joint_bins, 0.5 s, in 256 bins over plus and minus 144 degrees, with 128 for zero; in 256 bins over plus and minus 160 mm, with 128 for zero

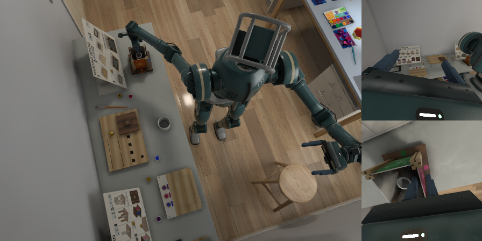R joints -59 10 123 46 -138 93 -47, -434 -502 120, 0 0 -100, -100 -4 0, 22. L joints 66 30 -18 78 -55 88 -57, 503 140 578, -9 -99 -7, -97 11 -24, 110. Torso joints 502. Base. Camera 561 -428 1571, -29 8 -95, 18 98 3

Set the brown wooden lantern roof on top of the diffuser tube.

127 126 129 136 130 134 132 128 128 128 128 128 128 128 128 255 128 128 128 128
